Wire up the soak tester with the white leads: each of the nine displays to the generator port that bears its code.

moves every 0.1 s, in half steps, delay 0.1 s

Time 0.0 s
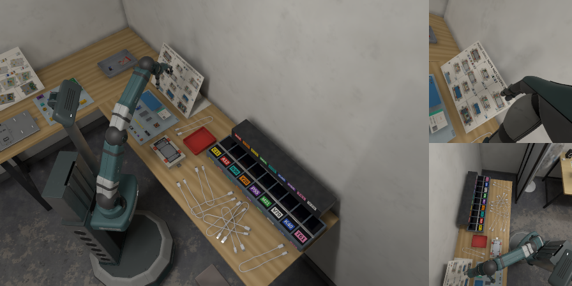C555 R425830580500600500544500590096t515488623i521606624m504606625e381820483

hold
Rm500498500
Ri498500500m500481499
Ri496500500m500456485
Ri495500500m501444462
Rm502458456
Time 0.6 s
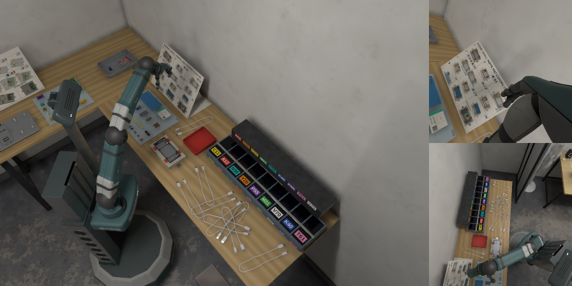C555 R425830580500600500544500590086t515488623i518605624m504573618e381820483

Ri498500500m502481468
Rm501496486
Rm501499494
Rm500500495
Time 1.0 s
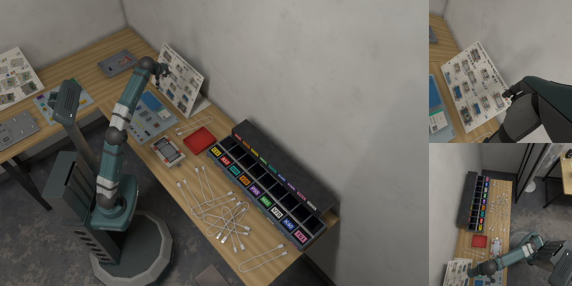C555 R425830580500600500544500590072t515488623i516605624m506544578e381820483

R500496500
R500490500e500490500
R500480500e499476498
R499468498e499464498
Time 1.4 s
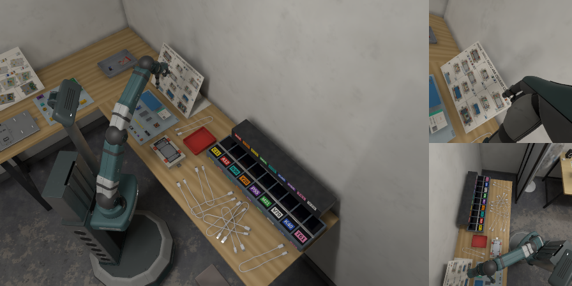C555 R425829580500600500544500590072t515488623i516605624m506544574e381820483

R499460498e500460500
R500452500e502462506
R500446500e506464511
R500448500e505464509
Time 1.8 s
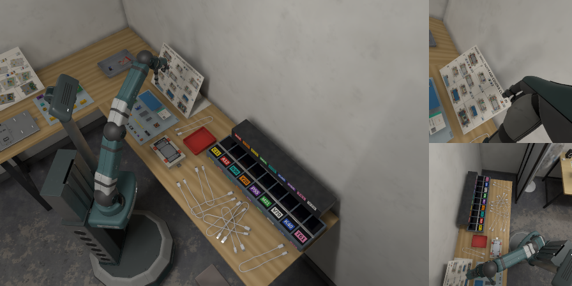C555 R425820580500600500544500590072t515488623i516605624m506544574e381813483

R500456500e501458502
R502460499e499456498
R502456499e500456500
R500454500e501458502
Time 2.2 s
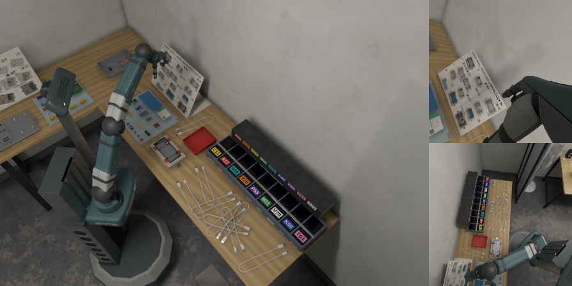C555 R425810580500600500544500590072t515488623i516605624m506544574e381804484

R500458500e499454498
R500458500e499454498
R499454498e500456500
R500456500e500456500
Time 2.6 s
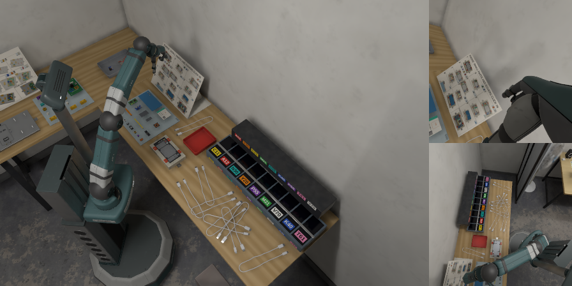C555 R425800580500600500544500590072t515488623i516605624m506544574e381793484

R500456500e499454498
R500456500e499454498
R499456498e499454498
R500454500e501458502
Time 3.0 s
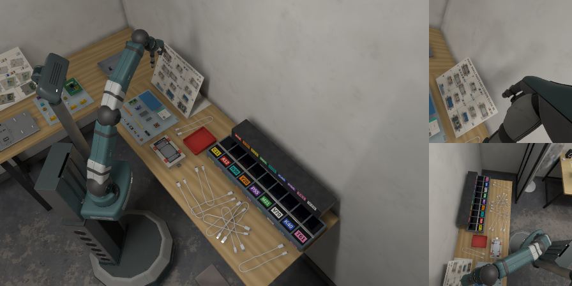C555 R425792580500600500544500590072t515488623i516605624m506544574e381786484

R500456500e500456500
R502456499e499454498
R500456497e499454498
R499458498e500456500
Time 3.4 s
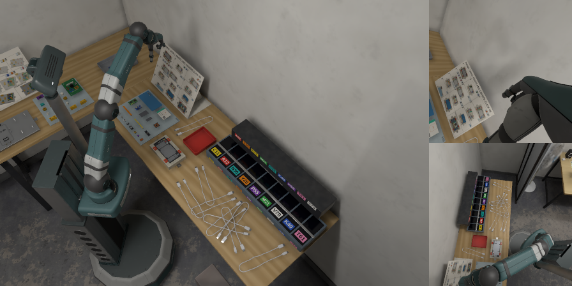C555 R425783580500600500544500590072t515488623i516605624m506544574e381777484

R500458500e500458500
R500462500e497454497
R500470500e495450491
R500480500e496464493
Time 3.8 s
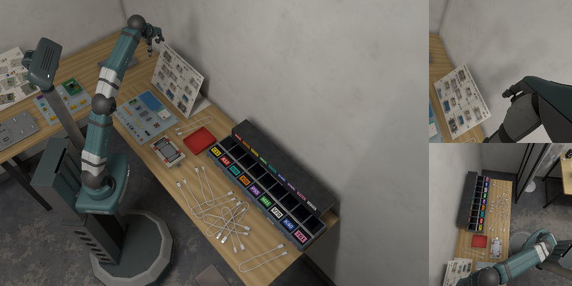C555 R425774580500600500544500590072t515488623i516605624m506544574e381765483

hold
hold
hold
hold
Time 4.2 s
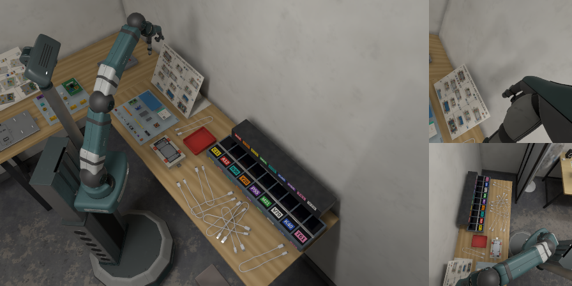C555 R425773581500600500544500590072t515488623i516605624m506544574e381763483

R504510492501504502500t500505501i499495501
R510528484505510503500t500512501i499489501
R520552468509520505500t500513501i500487501
R527572454513526510500t500512498i500487494
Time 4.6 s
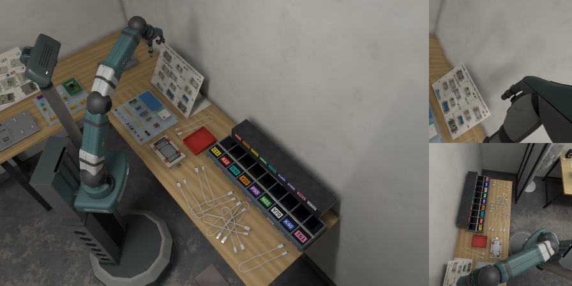C555 R427779578498600503550498586056t515498624i515595625m506544574e378758475

R531588446516532510500t500511493i500487488
R530594445517532512500t500513485i501487483
R530596442517532512500t500510485i501490488
R530596442517532512500t501511489i501490494
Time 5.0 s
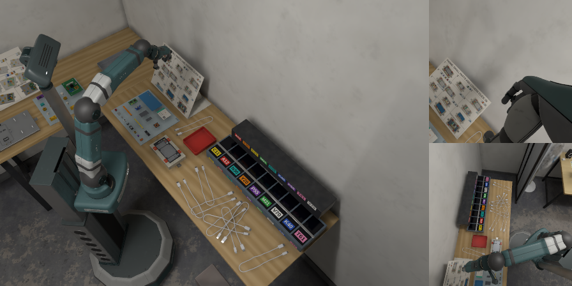C555 R432795569493599514567494574033t516512614i516578611m506544574e373753463

R530596442517534512500t501511495i501490499
R528596443517532512500i501495500
R527598442517532512500t500503499i500496500
R526596440519532510500
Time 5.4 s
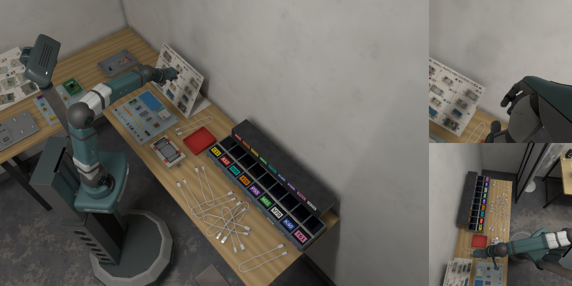C555 R437815558490595529583492556018t517524607i517569608m506544574e370750454

R525598439519532510500t500499500
R522598441519532510500t501502500
R520600442522532511500t500500499i500498499
R519600441522532511500t500504499i501495498m500500498
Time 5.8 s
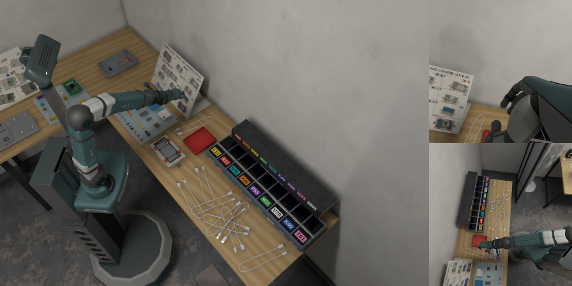C555 R442838546491588547595493531016t517524606i517567608m506543574e370750452

R517600439522530511500t500501499i500499499m500500501
R517598439520530509500t500504499i500497499m500500499
R514596442520528509500t500500501i499503501m500500501
R511590447520526509500
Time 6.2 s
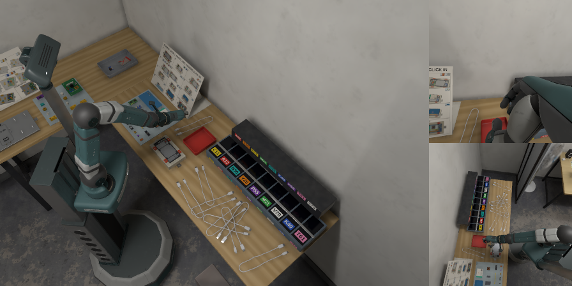C555 R444855536496580560599496512012t517527605i518565607m506543573e375751455

R508568460516520507500m500500501
R507544474511514504500i500501500
R506522485
hold
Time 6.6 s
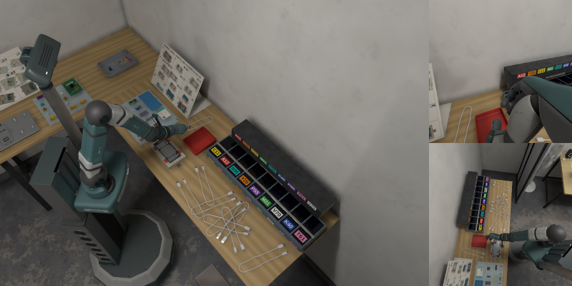C555 R446868529500573568600500499014t517526607i517568608m506543574e384755461

hold
hold
B500500499
B500500490
B500500477
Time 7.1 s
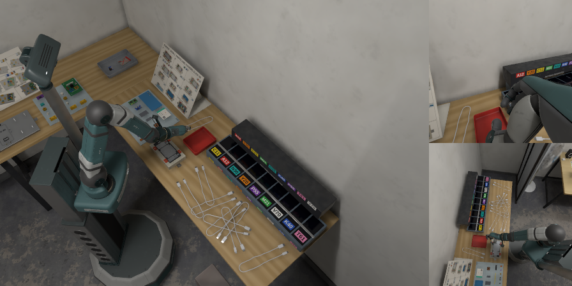C555 R446868528501573568600500499014t517526607i517568607m506543574e385755462

B500500470
R500500497 B500500477
R497500500 B504500491
R498500501 B514500499
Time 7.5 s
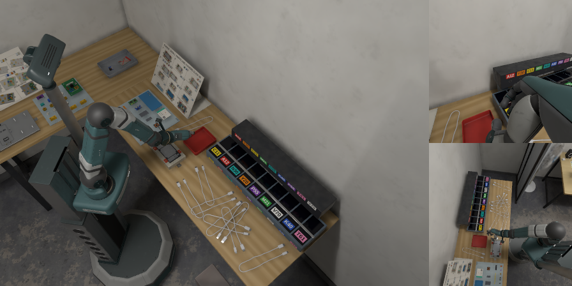C555 R452868521505573568600500492014t517526607i517568607m506543574e386755459

B529500502
B544500501
B554500501
B559500501
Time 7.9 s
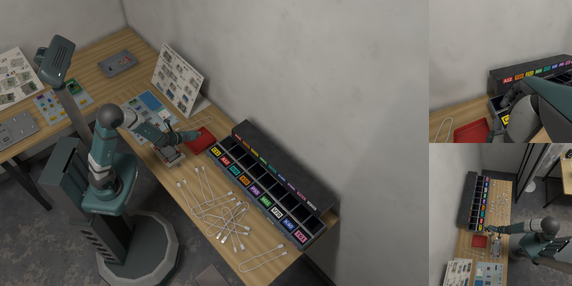C555 R465868519505573568600500492014t517526607i517568607m506543574e396755457

B559500501
B555500500
B546500500
B533500500
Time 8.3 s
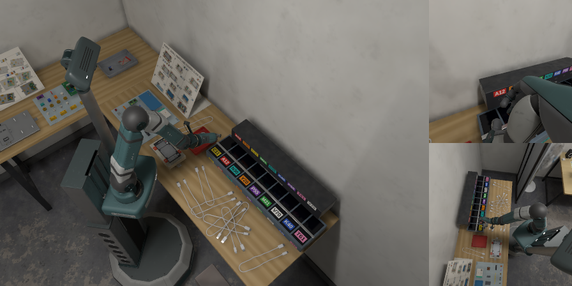C555 R489868516505573568600500492014t517526607i517568607m506543574e420755454

B517500500
B506500496
B502500487
B504500474
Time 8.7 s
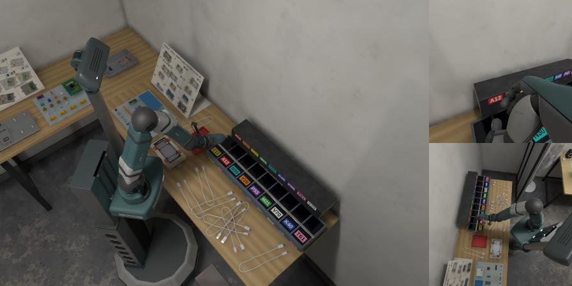C555 R495868514506573568600500492014t517526607i517568607m506543574e429755452

R505500496 B507500461
B510500450
B512499441
B514499432
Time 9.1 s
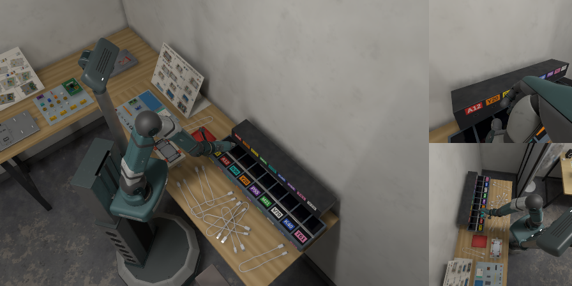C555 R507868500514573566598500480014t517526607i517568607m506543574e433755447

R502500499 B515499426
B516499422
R500500497 B516499419
B517499418
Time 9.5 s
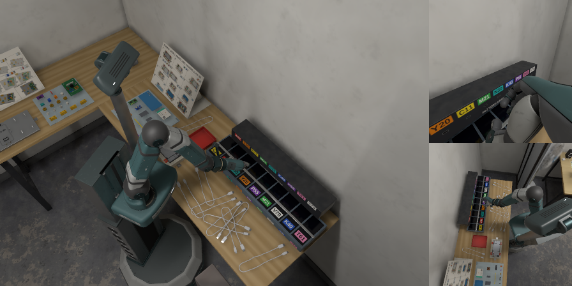C555 R525868471527573562591500460014t517526607i517568607m506543574e441755436

R500500497502500499500 B517499420
B516499423
B514499429
R498498501500500500500 B513499436
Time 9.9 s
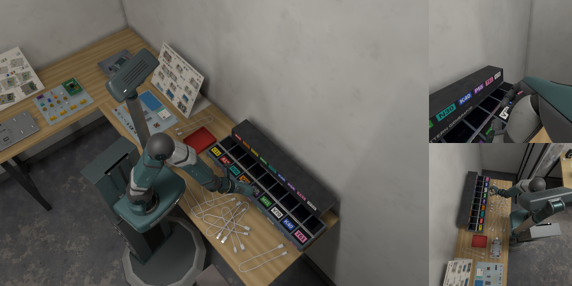C555 R536868437541573554580500440014t517526607i517568607m506543574e447755422

B511499446
R500500500 B509499456
B507500468
R498500501 B504500480
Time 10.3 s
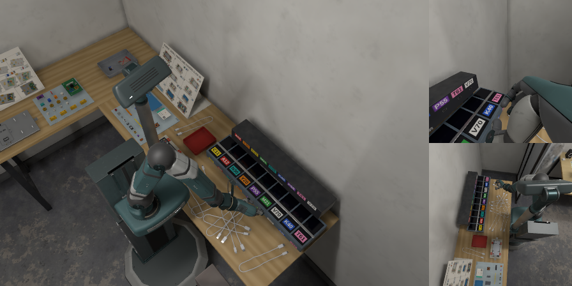C555 R539868414549573548570500429014t517526607i517568607m506543574e448755411

hold
R500500503
hold
hold
